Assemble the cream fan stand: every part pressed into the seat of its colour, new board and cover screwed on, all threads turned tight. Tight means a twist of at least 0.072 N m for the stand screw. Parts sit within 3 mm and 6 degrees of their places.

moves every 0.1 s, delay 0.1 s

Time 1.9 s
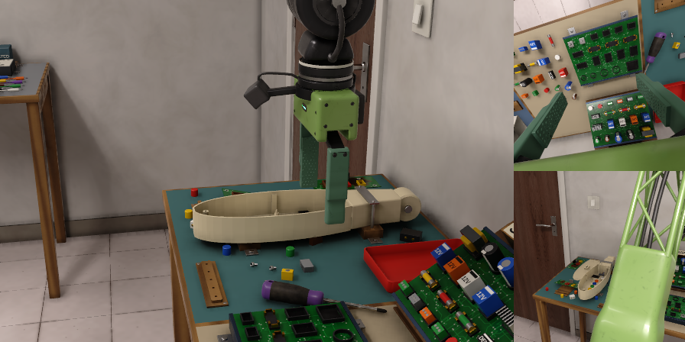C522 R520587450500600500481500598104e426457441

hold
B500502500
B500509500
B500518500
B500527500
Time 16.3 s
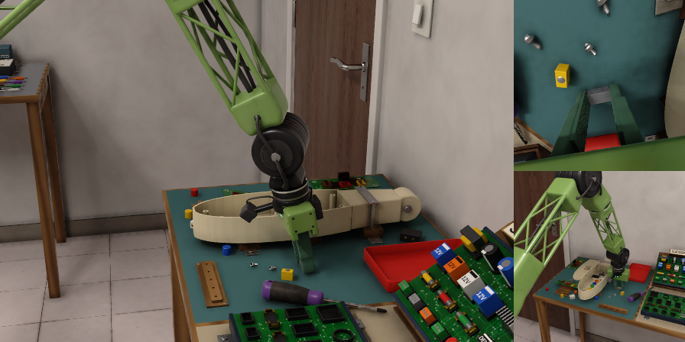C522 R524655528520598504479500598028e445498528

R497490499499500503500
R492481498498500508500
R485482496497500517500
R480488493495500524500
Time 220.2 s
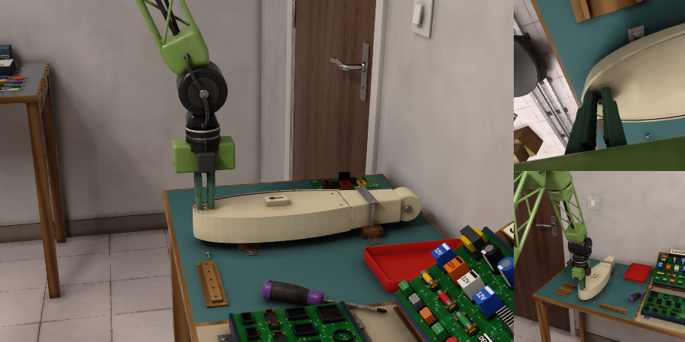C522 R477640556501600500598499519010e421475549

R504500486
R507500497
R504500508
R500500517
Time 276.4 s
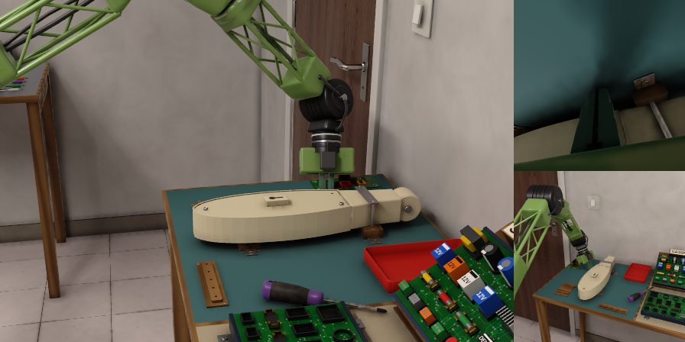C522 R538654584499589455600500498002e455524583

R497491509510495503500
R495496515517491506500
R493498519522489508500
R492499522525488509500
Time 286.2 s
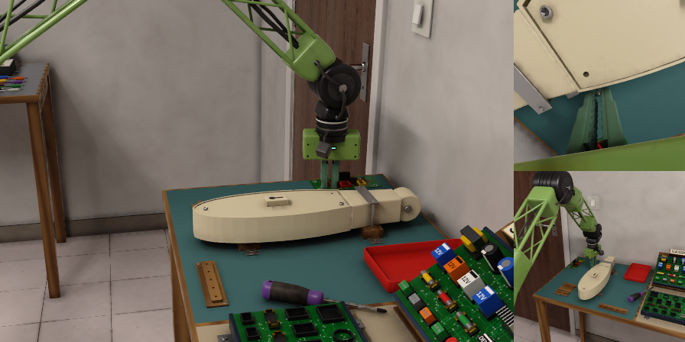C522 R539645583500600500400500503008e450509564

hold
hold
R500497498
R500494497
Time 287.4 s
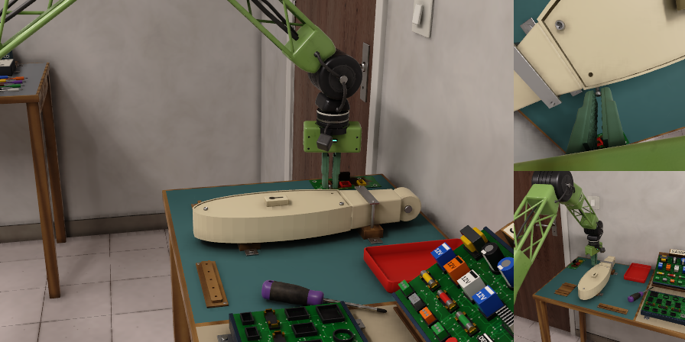C522 R539639581500600500400500503008e448506562

R500499496
R500499496
R500500497
R500499498
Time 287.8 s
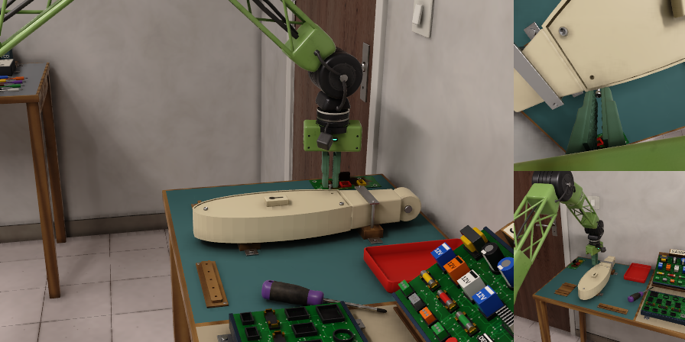C522 R539639580500600500400500503008e448506561

R500494499
R500490498
R501492493500501500500
R502497488500503500497
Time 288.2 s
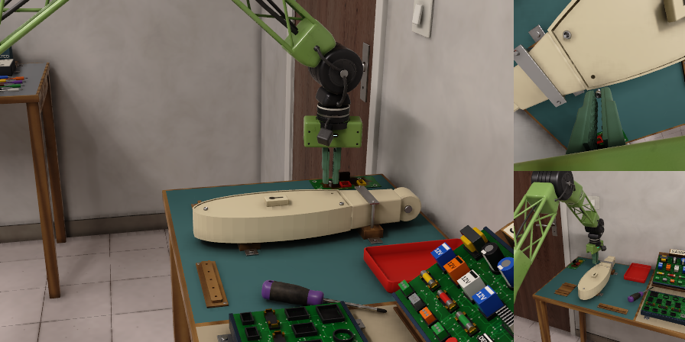C522 R539636578500600500400500504008e447504560

R502503488500503500500
R502506492
R501506497
hold
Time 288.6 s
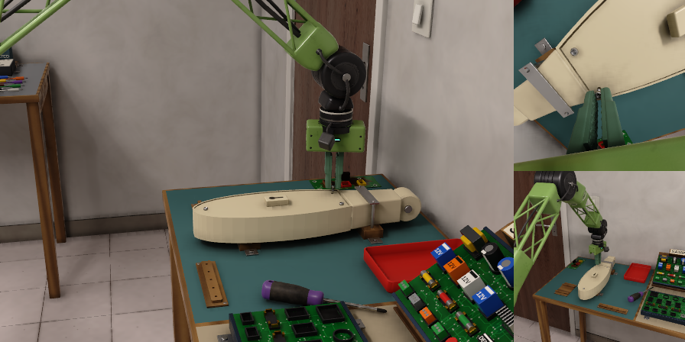C522 R540638575500600500400500506007e448505558

hold
hold
R500501500
R500502501500501500500
R500502501
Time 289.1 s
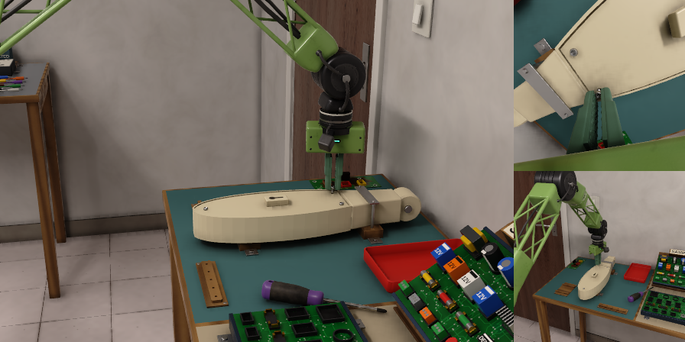C522 R539638575500600500400500506007e448505558

R500502500
hold
R500501499
hold
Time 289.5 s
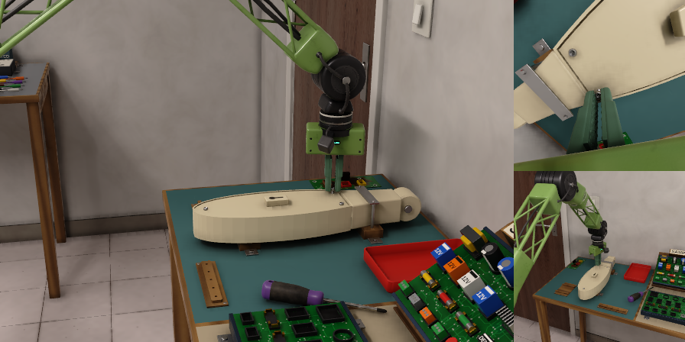C522 R539639575500600500400500507007e449505558

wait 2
R500501500
R500503500
R500504500
hold
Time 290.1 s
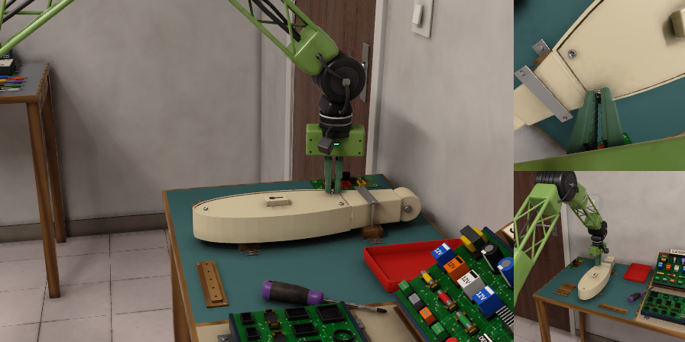C522 R539639575500600500400500507007e449506558

hold
R500500500500500500504
hold
R500500500
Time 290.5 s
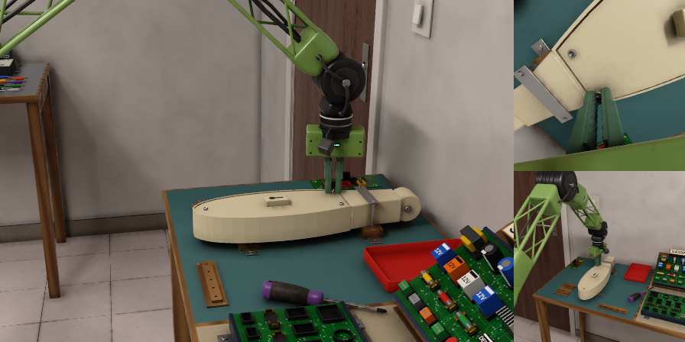C522 R539640575500600501400500507011e449506558

hold
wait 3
R500500498
R500499496
hold
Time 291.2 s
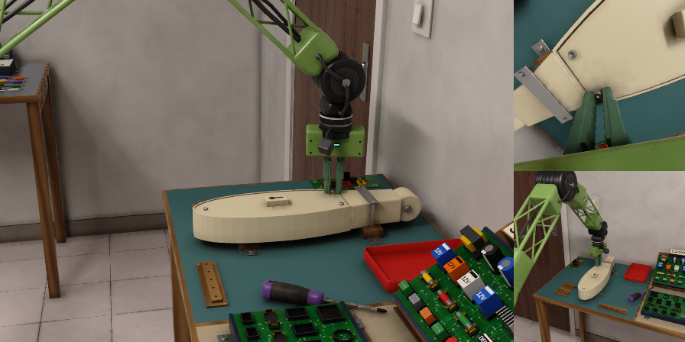C522 R539639574500600500400500507012e449506558

hold
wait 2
R500500499
R502500494
R505500492
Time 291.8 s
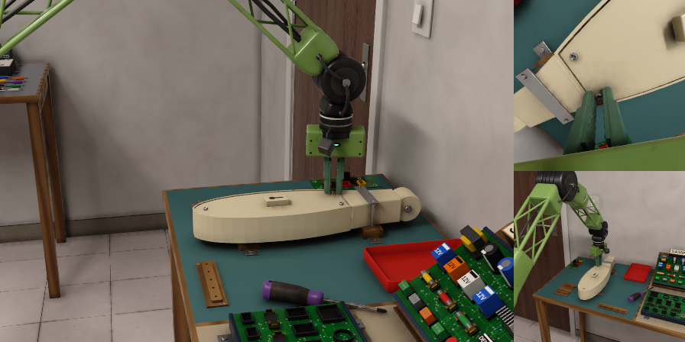C522 R539639574500600500400500507012e449506558

R505500503
R504500515
R498500515
R493500505
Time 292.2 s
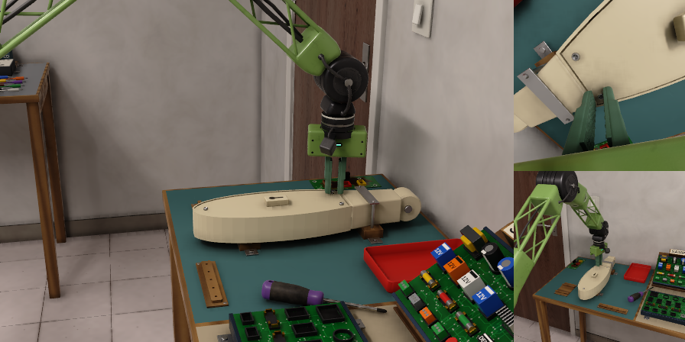C522 R540639575499600500400499507013e449507558

R492500491
R496500482
R501500485
R506500495
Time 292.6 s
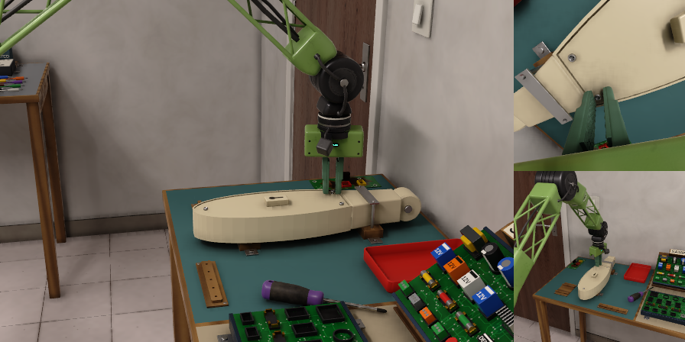C522 R539639572501600501400501507012e449505556

R507500509
R504500518
R499500515
R493500505
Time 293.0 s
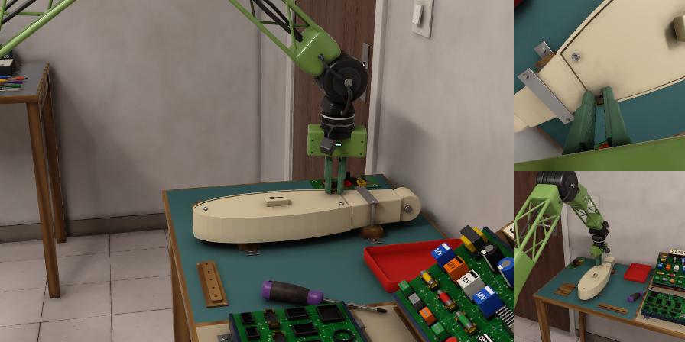C522 R540639575499600500400499507013e449507558

R492500491
R496500482
R501501484
R506501495
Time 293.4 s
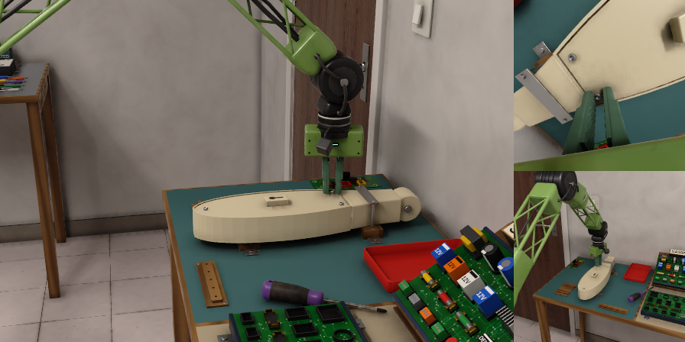C522 R539639572501600501400501507013e448505557

R507500510
R504500519
R499500515
R493500505
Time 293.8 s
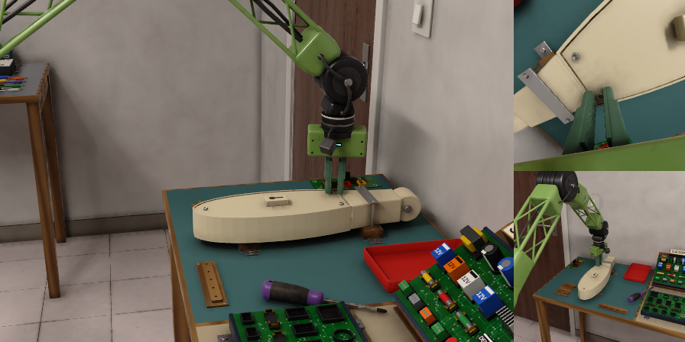C522 R540639575499600500400499507013e449507558

R492500491
R496500482
R501500484
R506500495
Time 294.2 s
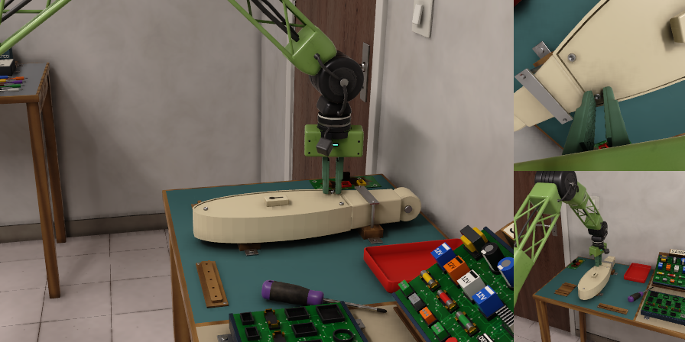C522 R539639572501600501400501507012e449505556

R507500509
R504500518
R499500516
R493500505
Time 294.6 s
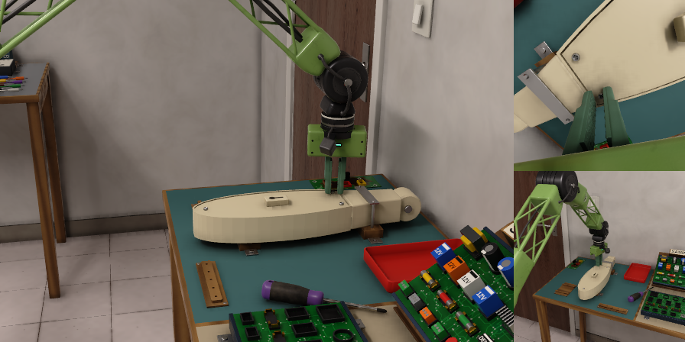C522 R540639575500600500400500507013e449506558

R492500491
R496500482
R501500485
R506500495
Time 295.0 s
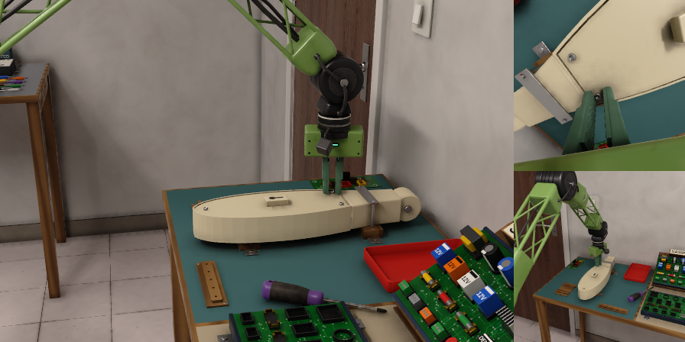C522 R539639572501600501400501507012e449505556

R507500509
R504500518
R499500515
R493500505
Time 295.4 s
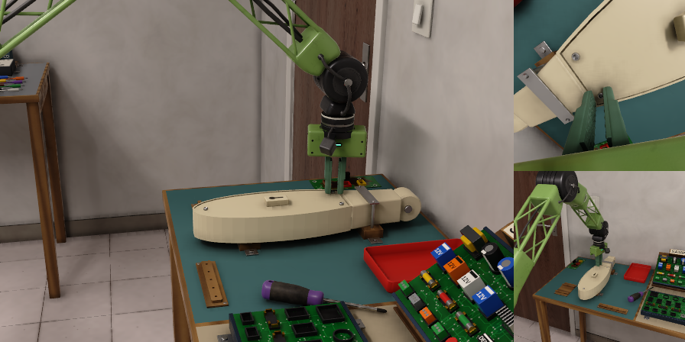C522 R540639575500600500400499507013e449507558

R492500491
R496500482
R501500484
R506500495
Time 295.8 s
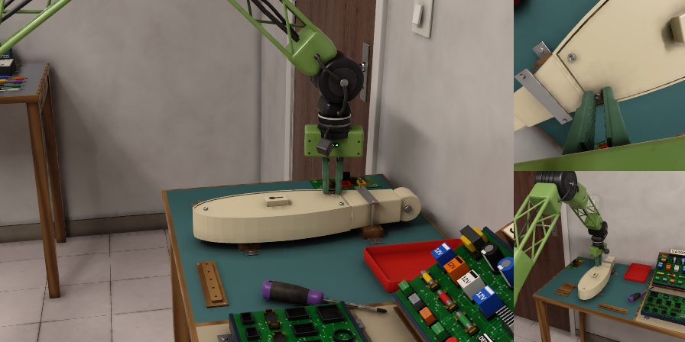C522 R539639572501600501400501507012e448505557

R507500509
R504500518
R499500515
R493500505
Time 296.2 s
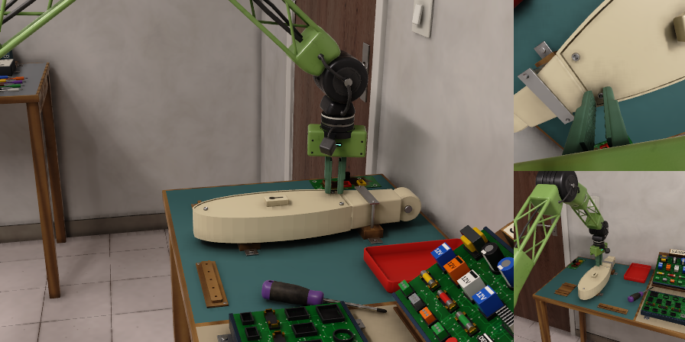C522 R540639575500600500400499507012e449506558

R492500491
R496500482
R501500484
R506500495
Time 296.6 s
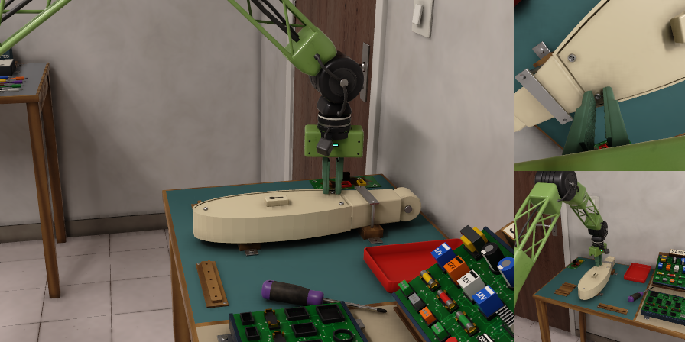C522 R539639571501600501400501507012e449505556

R507500509
R504500518
R499500516
R493500505
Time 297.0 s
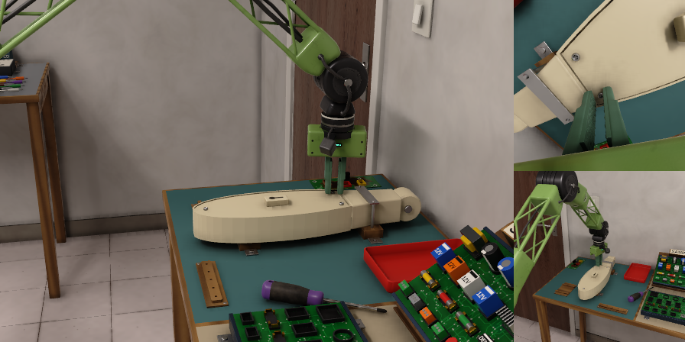C522 R540639576500600500400500507012e449506559

R492500491
R496500482
R501500485
R506500495
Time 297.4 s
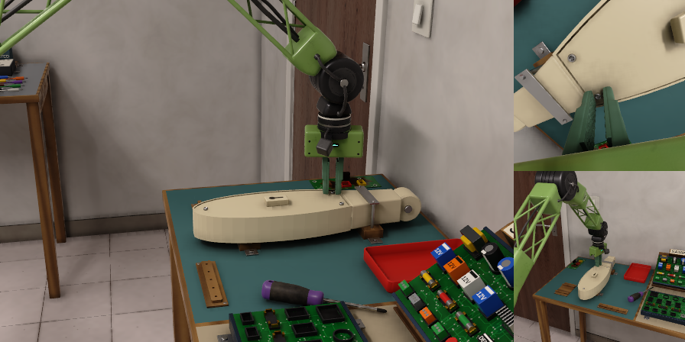C522 R539639572501600501400501507012e448505557

R507500509
R504500518
R499500515
R493500505
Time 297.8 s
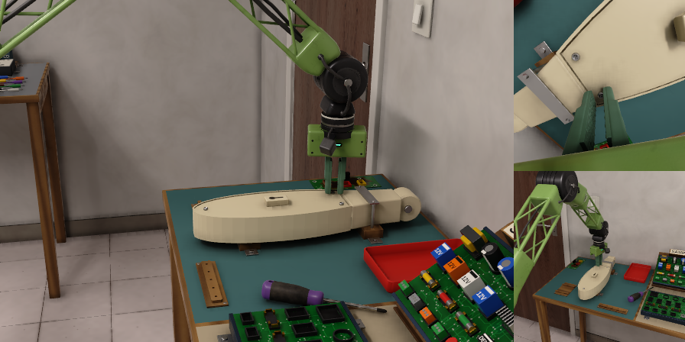C522 R540639575500600500400500507013e449507558

R492500492
R495500483
R498500490
R501500503
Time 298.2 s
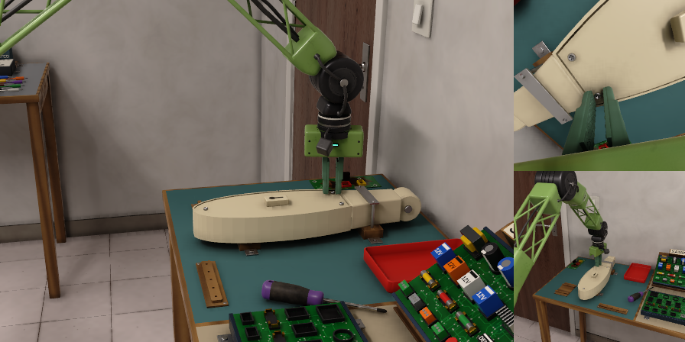C522 R539639573501600501400501507013e448505557

R502500506
hold
R500500500
hold
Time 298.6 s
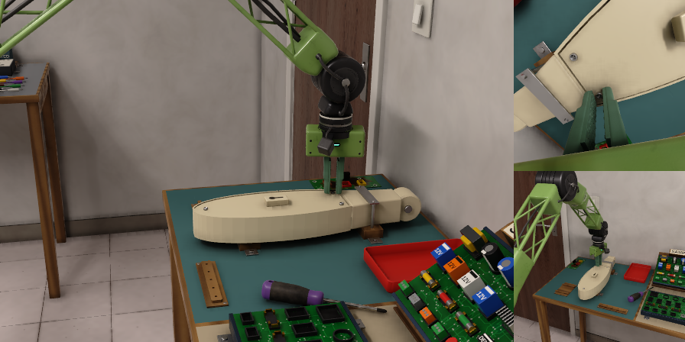C522 R539639574500600500400500507012e449506558

R500500500500500500488
R500501500
R500502500
R500502500
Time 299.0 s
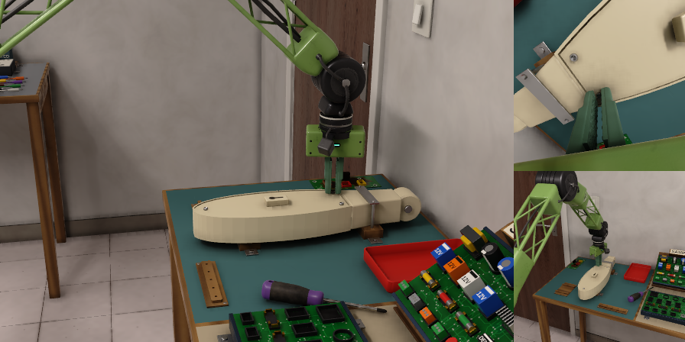C522 R539639574500600500400500507008e449506558

R500502500500503501500
R500502500500517500500
R500501500500532500500
R500501500500540500500
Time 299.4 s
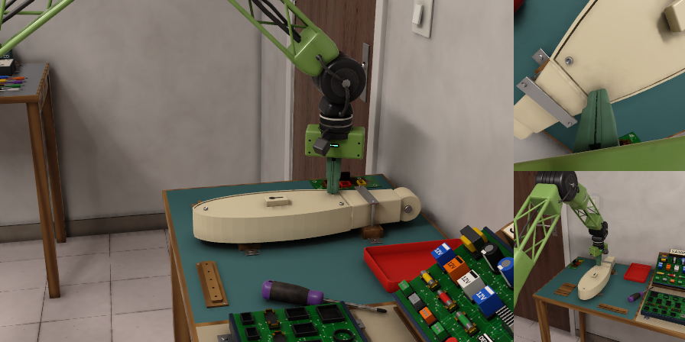C522 R539640574500600500403500525000e449506558

R501501500500540500500
R500501500500525500500
hold
R500501500500501500500
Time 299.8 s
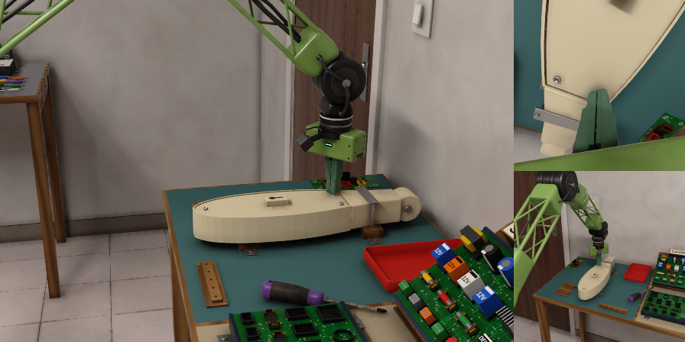C522 R539640573500600500424500565000e449506558

hold
hold
R500499500500500500507
R500498500
hold
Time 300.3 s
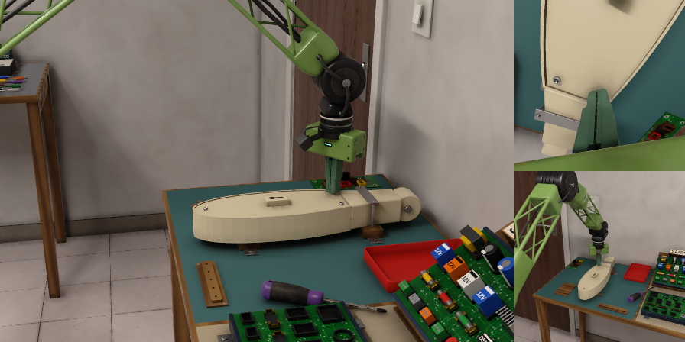C522 R539639573500600500424500566003e449506558

R500500500500500500503
hold
R500501500
hold
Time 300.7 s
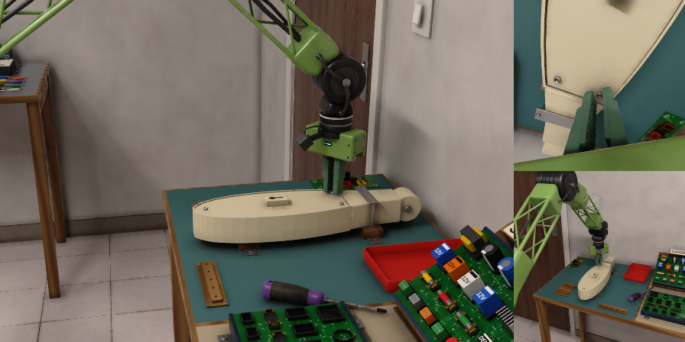C522 R539639573500600500425500566011e449506558

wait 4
R500501500
R500502501
hold
R500502501500500500489
hold
hold
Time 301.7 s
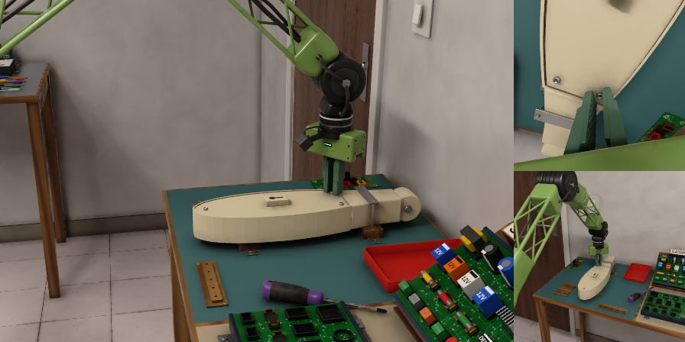C522 R539640574500600500424500566009e449506558

hold
hold
R500501500
R500501500500502500500
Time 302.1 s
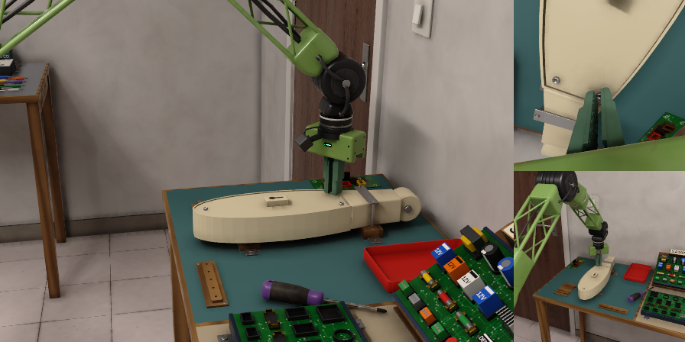C522 R539640574500600500424500566007e449506558

R500501500500517500500
R500501500500533500500
R500501500500540500500
R500501500500542501500
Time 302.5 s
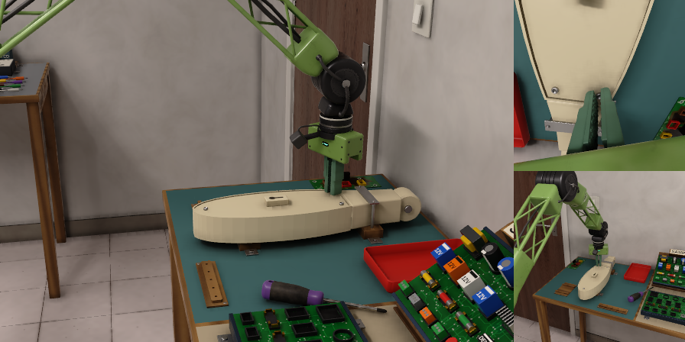C522 R539640574500600500450500586007e449506558

R500501500500542500500
R500501500499542500500
R500501500500541500500
R500501501500538500500
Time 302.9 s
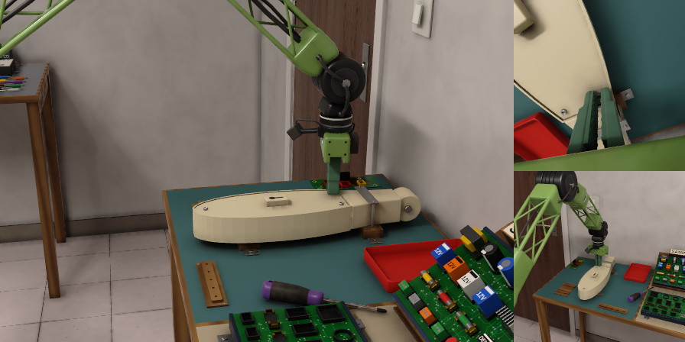C522 R539640574500600500510500599007e449506558

R500501500500524500500
R500501500500509500500
hold
hold
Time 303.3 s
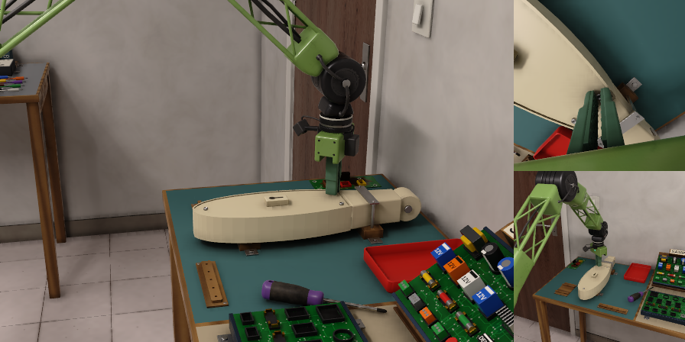C522 R539640574500600500539500592007e449506558

R500501500500499500510
R500501500500499500505
hold
R501503501500500500500
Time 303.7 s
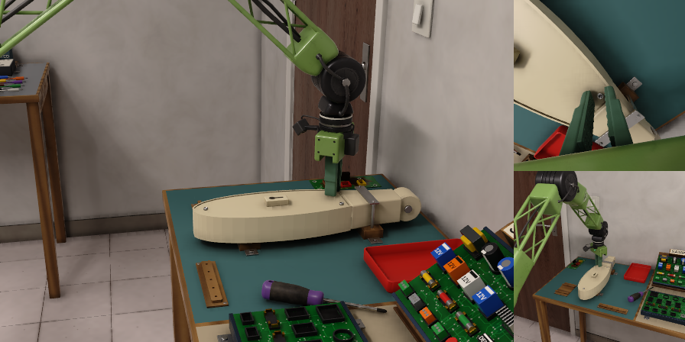C522 R539639573500600500539500592013e449506558

hold
R500501500
R500498500
R500492500
R500483500500500500540
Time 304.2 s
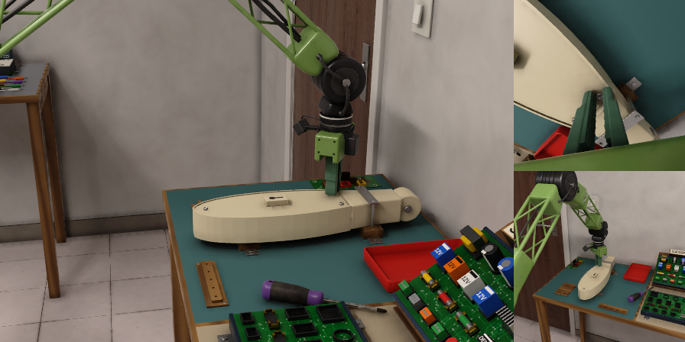C522 R539639574500600500539500592012e449506558

R496472499500500500540
R491463498500499500540
R488459498500499500532
R489460498500500500500
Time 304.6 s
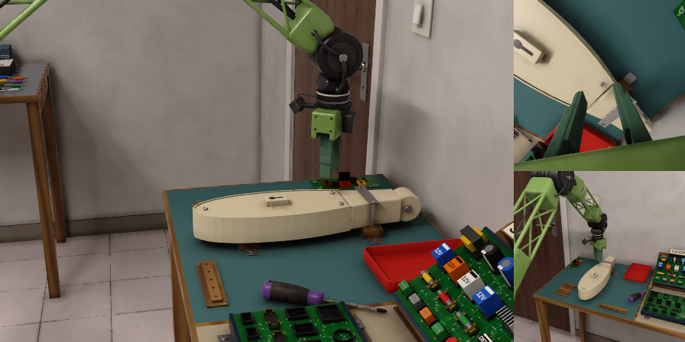C522 R536623573500600500538500592052e441496556

R491468498
R494478499
R497490500
hold
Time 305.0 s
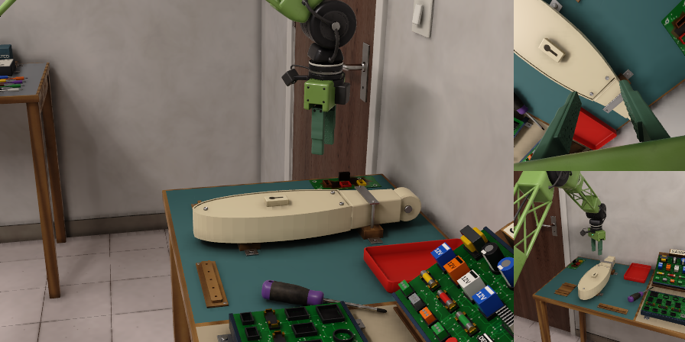C522 R533613573500600500539500592056e436490555

hold
hold
hold
hold
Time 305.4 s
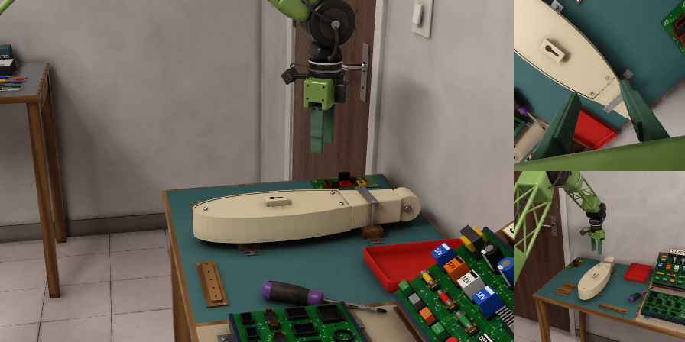C522 R533613573500600500539500592056e436490555

hold
hold
hold
hold
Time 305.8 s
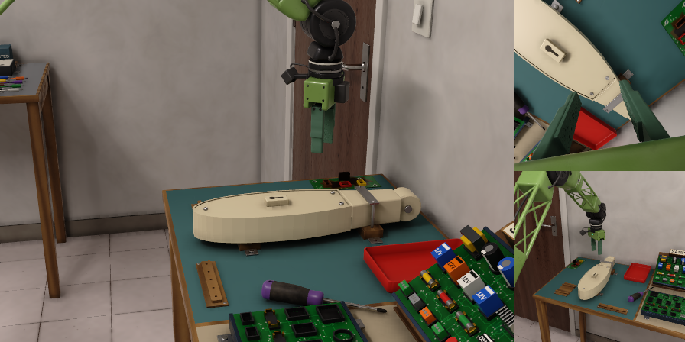C522 R533613573500600500539500592056e436490555

hold
hold
hold
hold
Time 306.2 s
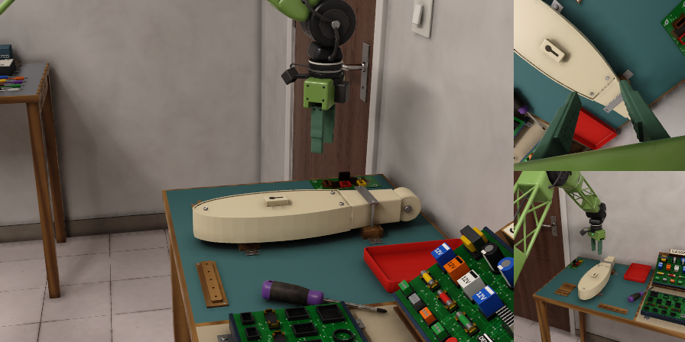C522 R533613573500600500539500592056e436490555

done
